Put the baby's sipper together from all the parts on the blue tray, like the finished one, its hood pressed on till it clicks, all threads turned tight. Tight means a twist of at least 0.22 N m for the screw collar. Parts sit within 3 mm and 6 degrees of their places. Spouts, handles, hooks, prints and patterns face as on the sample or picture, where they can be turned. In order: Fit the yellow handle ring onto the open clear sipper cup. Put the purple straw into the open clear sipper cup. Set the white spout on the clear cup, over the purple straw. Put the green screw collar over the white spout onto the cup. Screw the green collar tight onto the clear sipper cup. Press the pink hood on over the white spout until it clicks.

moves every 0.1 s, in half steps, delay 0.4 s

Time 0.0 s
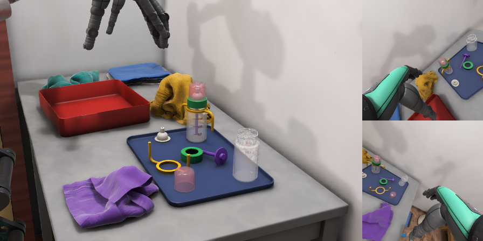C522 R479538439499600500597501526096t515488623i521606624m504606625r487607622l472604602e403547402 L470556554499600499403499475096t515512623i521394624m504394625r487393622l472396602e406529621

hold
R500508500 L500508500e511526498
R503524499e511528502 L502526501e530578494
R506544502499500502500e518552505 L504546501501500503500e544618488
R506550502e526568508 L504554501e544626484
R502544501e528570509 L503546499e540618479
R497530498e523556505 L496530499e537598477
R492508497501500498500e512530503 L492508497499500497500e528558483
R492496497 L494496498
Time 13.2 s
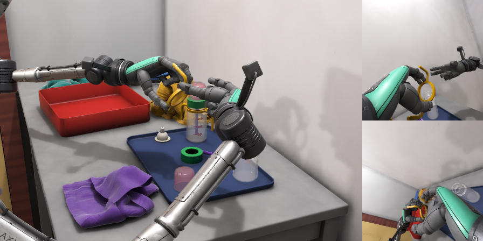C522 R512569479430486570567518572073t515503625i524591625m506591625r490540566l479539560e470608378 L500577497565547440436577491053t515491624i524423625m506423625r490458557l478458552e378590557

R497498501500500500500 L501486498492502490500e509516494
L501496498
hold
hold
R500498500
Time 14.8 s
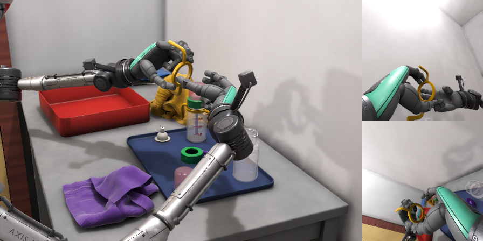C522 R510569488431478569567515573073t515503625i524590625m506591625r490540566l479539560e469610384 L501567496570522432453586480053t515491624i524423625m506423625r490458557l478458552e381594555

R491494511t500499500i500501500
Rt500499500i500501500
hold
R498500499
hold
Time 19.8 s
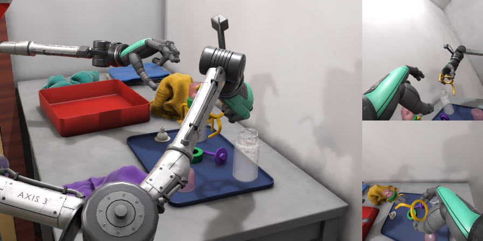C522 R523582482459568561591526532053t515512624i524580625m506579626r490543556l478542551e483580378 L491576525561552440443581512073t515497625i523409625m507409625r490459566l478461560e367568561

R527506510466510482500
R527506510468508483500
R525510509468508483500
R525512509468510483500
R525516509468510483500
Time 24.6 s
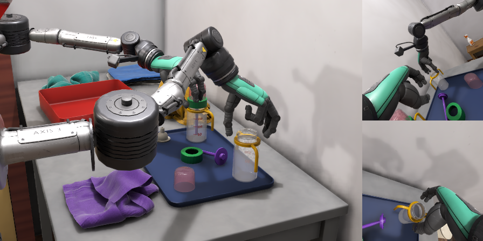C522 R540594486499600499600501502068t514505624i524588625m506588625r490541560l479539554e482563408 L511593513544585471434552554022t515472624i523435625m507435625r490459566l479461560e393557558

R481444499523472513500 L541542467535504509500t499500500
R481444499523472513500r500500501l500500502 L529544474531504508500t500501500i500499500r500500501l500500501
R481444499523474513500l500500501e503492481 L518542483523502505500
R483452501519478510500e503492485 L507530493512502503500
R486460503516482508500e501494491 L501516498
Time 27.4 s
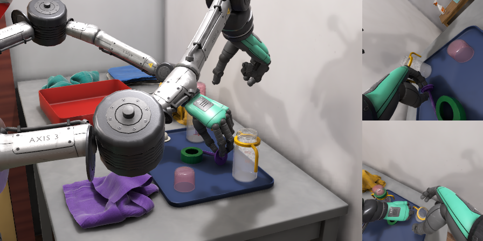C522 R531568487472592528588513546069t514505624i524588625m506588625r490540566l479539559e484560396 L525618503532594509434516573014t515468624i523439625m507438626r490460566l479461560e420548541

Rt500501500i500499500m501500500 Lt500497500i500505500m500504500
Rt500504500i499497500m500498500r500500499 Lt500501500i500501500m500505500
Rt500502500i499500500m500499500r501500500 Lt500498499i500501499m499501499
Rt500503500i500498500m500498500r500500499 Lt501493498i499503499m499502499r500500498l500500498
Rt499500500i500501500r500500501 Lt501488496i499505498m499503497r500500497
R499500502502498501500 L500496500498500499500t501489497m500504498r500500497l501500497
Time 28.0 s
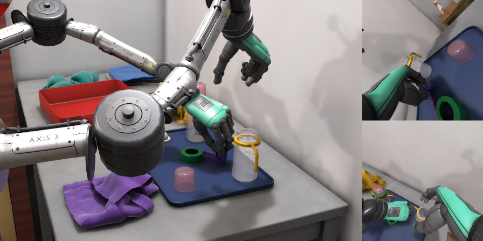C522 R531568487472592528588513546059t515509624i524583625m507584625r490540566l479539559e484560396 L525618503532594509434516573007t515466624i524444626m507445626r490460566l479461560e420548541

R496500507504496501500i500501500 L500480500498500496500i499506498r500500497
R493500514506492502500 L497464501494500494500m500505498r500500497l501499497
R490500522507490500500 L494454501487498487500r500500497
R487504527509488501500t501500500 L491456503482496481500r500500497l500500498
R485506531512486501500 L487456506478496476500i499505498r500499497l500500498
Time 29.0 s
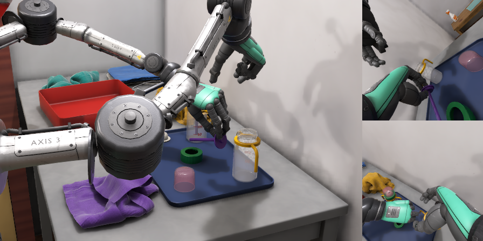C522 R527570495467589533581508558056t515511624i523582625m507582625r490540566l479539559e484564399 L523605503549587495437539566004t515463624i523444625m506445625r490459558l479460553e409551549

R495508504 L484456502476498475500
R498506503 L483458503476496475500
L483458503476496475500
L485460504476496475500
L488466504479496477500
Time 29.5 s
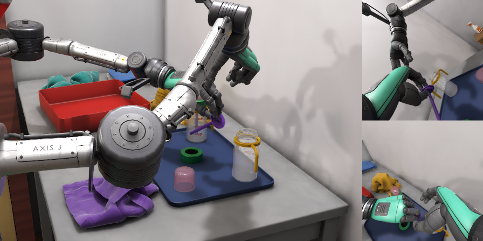C522 R525574498465587534577506564056t515511624i523582625m507582625r490540566l479539559e484567400 L520593503568571479447566553004t515463624i523444625m506445625r490458556l478459551e398567556

L491472503483498482500
L494482501489500488500
L496492499493500493500
hold
hold
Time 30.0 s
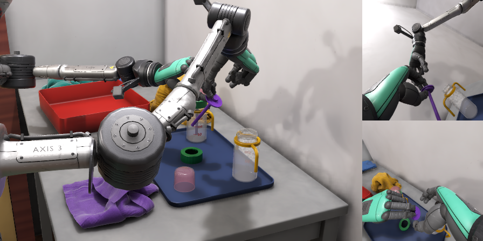C522 R525574499465587534577506564056t515511624i523582625m507582625r490540566l479539559e484568400 L517582504581551471461584538004t515463624i523444625m506445625r490458556l478458551e391588555

hold
hold
hold
R496512507500496507500t500502500i500499500m500499500r500500499
R491526513498494513500t500507499i500497500m500496499r500500498l500500499
R486536517499494512500t500502500i500499500m500499500r500500499l500501500
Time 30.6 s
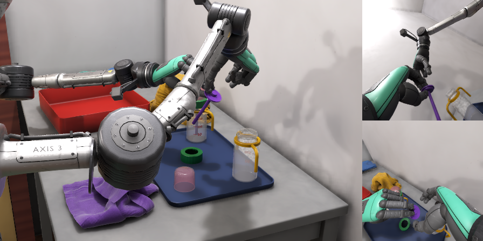C522 R525574498465587534577506564056t515511624i523582625m507582625r490540566l479539559e484568400 L517581504583547470464586535004t515463624i523444625m506445625r490458556l478458551e390592553

R485534516i500499500r500500501l500500501
R488524511500500500500r500500501l500500501
R492510504t500499500
L500498500
R500502500
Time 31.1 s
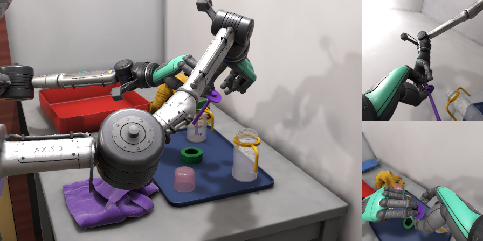C522 R522580502457584533574512566052t515514624i523581625m507581625r490540566l478539559e483570403 L517581504583547470464586535004t515463624i523444625m506445625r490458556l478458551e390592553

R500500500
hold
hold
Rt500505500i500495500m500495500
hold
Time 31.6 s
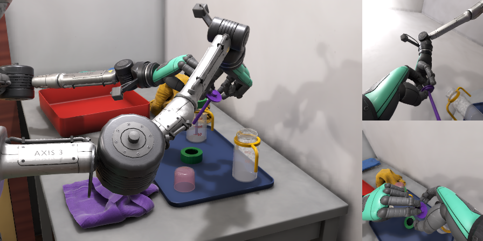C522 R522582502458585532574512566053t515513624i523580625m507581625r490540566l478539560e483571403 L517581504583547470464586535004t515463624i523444625m506445625r490458556l478458551e390592553

Rt500505500i500495500m500495500
Rt500504500i500495500m500495500
Rt500504500m500495500
Rt500504500i500495500m500495500
Rt500501500i500499500m500499500
Rt500506499i500498500m500497499r500500498l501500498
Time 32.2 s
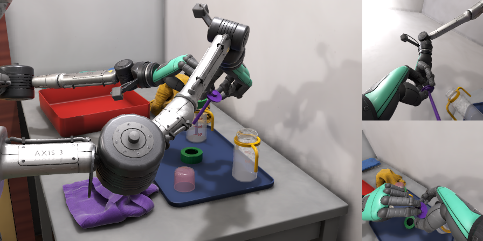C522 R522582502458585532574512566041t515519624i523574625m506575625r490540566l478539560e483571402 L517581504583547470464586535004t515463624i523444625m506445625r490458556l478458551e390592553

Rt500507498i500498499r500500497
Rt500508498i500495499m500495498r500500497l501500497
Rt500507499r500500497
Rr500500497l501500497
Rr500500497
Rr500500497l500500498 Lt500495499i499503499m500502499
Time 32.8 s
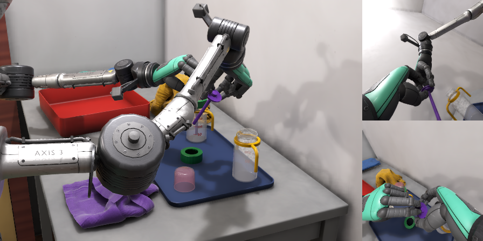C522 R521582502458585532574512566037t515521624i524573625m507573626r490540564l479539558e483571403 L517581504583547470464586535004t515463624i523444625m506445625r490458556l478458551e390592553

Lt500499500i500499500m500501500
Rt501508499r500501498l500501498 Lt500501500m500499500
Lt500501500i500498500m500498500
Lt500502500i500498500m500498500
Rr499501499l500501499 L500500500499498502500t500503500i500497500m500497500
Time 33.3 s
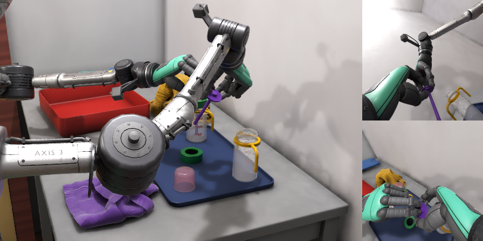C522 R522582502458585532574512566037t515520624i524572625m507572625r491540559l479539554e483571403 L517581504583547469464586535005t515464624i523444625m506444625r490458556l478458551e390592553

R508500496498500496500 L492494502t500504500i500493500m500494500r500501504l500501501
R522502488494498491500 L474484507i500493500l501502505
R533492479489494483500 L467480510499494502500t500502500i500496500r501503504l500501504
R538474472482492476500 L475480509496482507500r500501505
R535458468478490471500 L485484512493474510500i500501500r500500504l500500502
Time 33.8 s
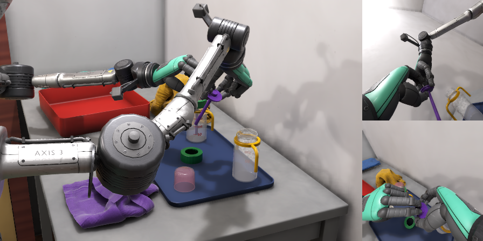C522 R522582502459585532574511566037t515520624i524572625m507572625r490541558l479541552e483571403 L516581505583548470463586534013t515468624i523440625m506440625r490458557l478459551e390591554

R534450467478490468500 L493488517491470511500r500499503
R532446466479490470500 L501492520491468513500r500500502
R530446465478492468500 L508494520491468513500r500500502l500500502
R527460467481492471500 L511496519492468512500
R522482474483492475500 L513498516492470512500e524470497
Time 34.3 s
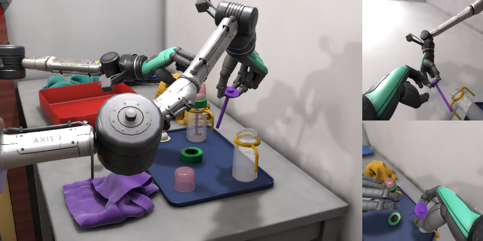C522 R532575494476596516571506570037t515520624i524572625m507572625r490541557l479541552e483562405 L511577508584551481453585523018t515470624i523436625m506437625r490460564l478460557e384575560

R517500482488494482500e502490487 L512496515492472512500l501500501
R508506491 L512496511493476510500
R499506497 L507498507496484507500
L505498503498492503500l500501501
L501498503499496502500
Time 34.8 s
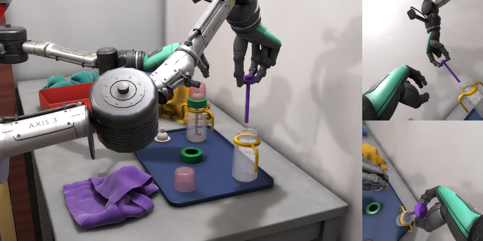C522 R539568486498600499567502574037t515520624i524572625m507572625r490541557l479541552e482554404 L514576514580560500440580502018t515470624i523436625m506437625r490460566l478460559e388565560

R500498500
hold
hold
hold
hold
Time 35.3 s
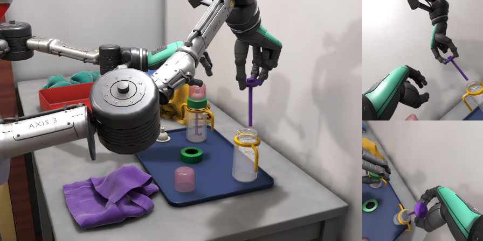C522 R540569486499600499567502575037t515520624i524572625m507572625r490541557l479541552e483554403 L515576515578563505438578495018t515470624i523436625m506437625r490460566l478461560e391564559

R500518500498500506500
R502540501498500511500
R502568501499500509500
R499582502499500504500
R500588500
R499580497
R498562499
R500544500
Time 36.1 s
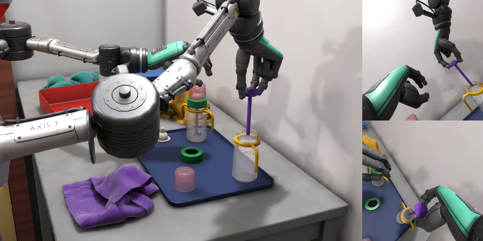C522 R540579486494600498566506575037t515520624i524572625m507572625r490541557l479541552e483561402 L515576515578563505438578495018t515470624i523436625m506437625r490460566l478461560e391564559

R499526502
R498514499t502508499i499496499m500497500r500501500 L500500500
R498508499
hold
hold
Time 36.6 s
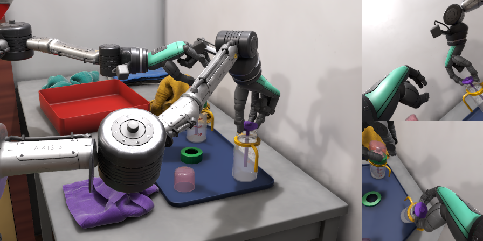C522 R540596486493600498567506574037t515520624i524572625m507572625r490541557l479541552e484569400 L515576515578563505438578495018t515470624i523436625m506437625r490460566l478461560e391564559

hold
hold
Rt500504499i499498500m500499500 L489502509500498507500t500507500i500494500m500494500
Rt500499500i500499500m500499500 L476508522499498516500t500512500i500488500m500488500
Ri500501500m500501500 L464512536498498525500t500512500i500489500m500489500
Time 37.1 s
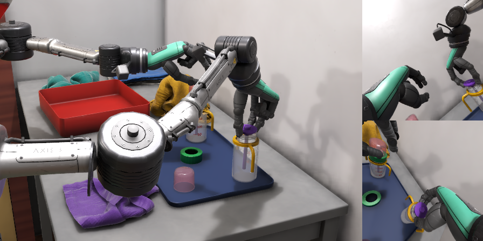C522 R540596486494600498567506574037t517520624i524572625m507572625r490542557l479541552e484570399 L515576515578563505438578495018t515470624i523436625m506437625r490460566l478461560e391564559

Rt500499500i500502500m500502500 L457516543496498531500t500507500m500493500
R500502500500498500500t500498500i500503500m500503500 L452518547496496536500
R498496499t500497500i500503500m500503500 L450524546496496536500
R498478496500498500500t500494500i500505500m500506500r500499502l500499502 L452530543496496536500e466480501
R492460487500496500500t499495500i500505500r500497503l500499504 L455534542496496536500e470486502
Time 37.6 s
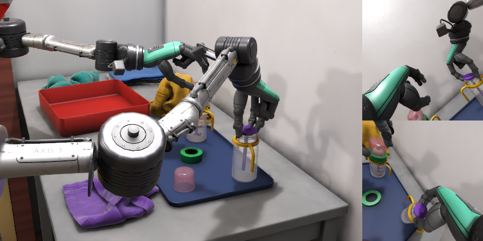C522 R540597486493600498567506574039t517519624i524572625m507572625r490542557l479541552e484570399 L511578519571570505430571494039t515480624i523426625m507426625r490460566l478461560e386562560

R475460462501488498500t499497500m500504500r500499506l500499503e508490452 L460540538496496536500e481490499
R459474435501480496500r500500505 L466554533495496537500e496496499
R450488419502474497500t499500500l500500502 L476558525496496536500
R445504416501474498500r500500502 L483566518496496536500
R448524420501474498500r500500502 L492572512496496536500
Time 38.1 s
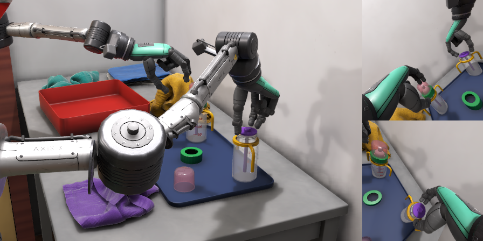C522 R538592484494600498564506576052t516513624i524579625m507580625r490540560l478540555e485568395 L496587532544590504411544488044t515483624i523424625m507424625r490460566l478461560e374557561

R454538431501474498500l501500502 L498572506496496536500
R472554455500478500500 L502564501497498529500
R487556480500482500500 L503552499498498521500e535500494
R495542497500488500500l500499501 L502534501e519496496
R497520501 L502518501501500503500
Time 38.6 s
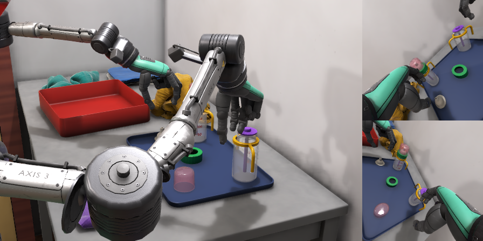C522 R526593465498600499546502589053t515512624i524580625m507581625r490540565l478540557e483575370 L490604537513599501402513484044t515483624i523424625m507424625r490460566l478461560e381557561

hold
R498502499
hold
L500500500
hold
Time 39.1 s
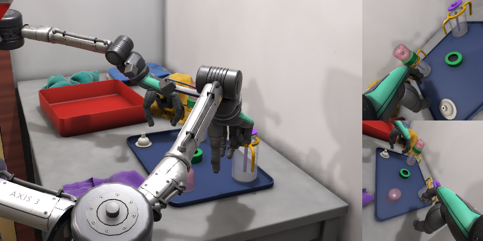C522 R524603461499600499536502593053t515512624i524580625m507581625r490540566l478539559e481579366 L490614538500600500402500483044t515483624i523424625m507424625r490460566l478461560e385556560

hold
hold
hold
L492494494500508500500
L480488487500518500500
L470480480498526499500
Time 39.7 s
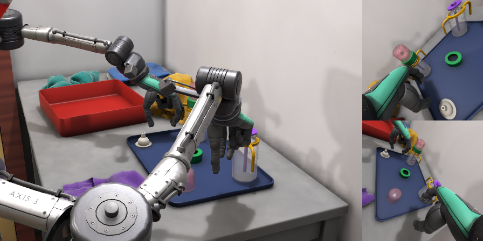C522 R524603461498600499536502593053t515512624i524580625m507581625r490540566l478539559e481580366 L490614537500600500402500483044t515483624i523424625m507424625r490460566l478461560e385556560

L463480476498532499500
L459484475499536502500
L459490475499536502500
L468506479499530502500
L478522486499522502500
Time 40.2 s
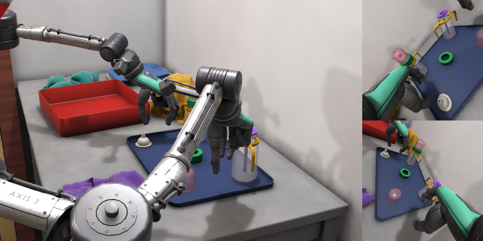C522 R523603461498600499536502593053t515512624i524580625m507581625r490540566l478539559e481580366 L485611534501600499400501500044t515483624i523424625m507424625r490460566l478461560e379557561

L490524493500512500500
L497514498
L500506500500502500500
hold
hold
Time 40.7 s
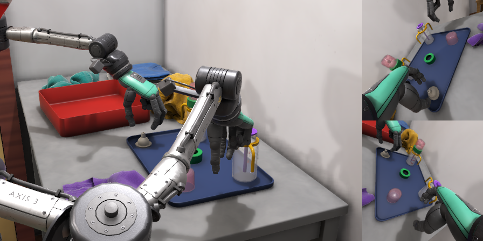C522 R524603461498600499536502593053t515512624i524580625m507581625r490540566l478539559e481580366 L478613529500600499403500523044t515483624i523424625m507424625r490460566l478461560e374559561

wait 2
L498516499t500498500m500501500
L498532499t501493499i500502500m500503499r500500499l501500499
L498540499499500502500t500498500i500500501m500501500r500500499
L500534500t500495500i500502500m500502500
L500524500t500502500i500501500m500500501r500500501l500500501
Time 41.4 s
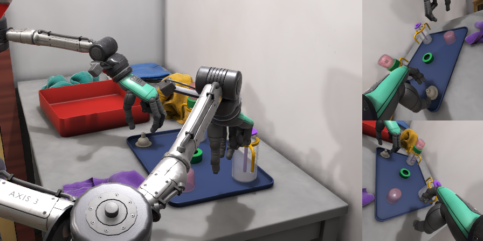C522 R524603461498600499536502593053t515512624i524580625m507581625r490540566l478539559e481580366 L478614529500600499403500524044t515483624i523424625m507424625r490460566l478461560e374560561

L500514500t500502500l500500501
hold
hold
hold
hold
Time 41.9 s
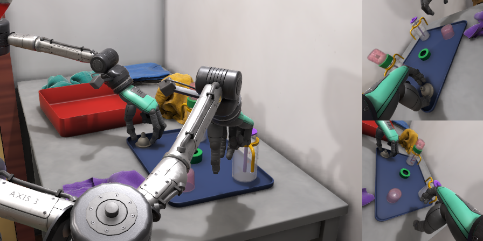C522 R524603461498600499536502593053t515512624i524580625m507581625r490540566l478539559e481580366 L478623529499600498403500524038t515478624i523426625m507426625r490460566l479461560e375562561

hold
Lt500496500i500505500m500506499
hold
Li500505500m500506500
Lt500497500i500505500m500505500
Lt500497500i500505500m500505500
Lt500497500i500505500m500505500
Lt500501500i500505500m500505500
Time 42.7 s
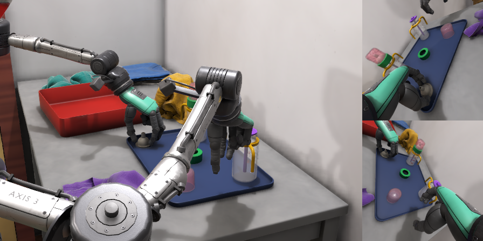C522 R524603461498600499536502593053t515512624i524580625m507581625r490540566l478539559e481580366 L478623529499600499403500524031t515477624i523431625m507431625r490460567l479461560e375562561

Lt500498500i500501500m500501500r500500499l500500499
Lt501492499i500501499m500501499r500500497l500500498
Lt501491498l501500497
L501488498t500491498i499504499m500504498r500500497
L505464496r500500497l501499497e503484499
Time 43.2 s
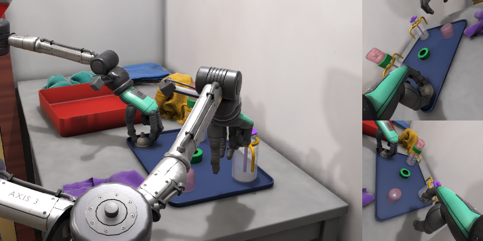C522 R524603461498600499536502593053t515512624i524580625m507581625r490540566l478539559e481580366 L478623529499600499403500524025t515477624i524436626m507437626r490460566l479461560e375562561

L520444484t500494499r500500497
L543438468r500500497l500500498
L564440454t500493499r500500497l500500498
L574446446
L576452443
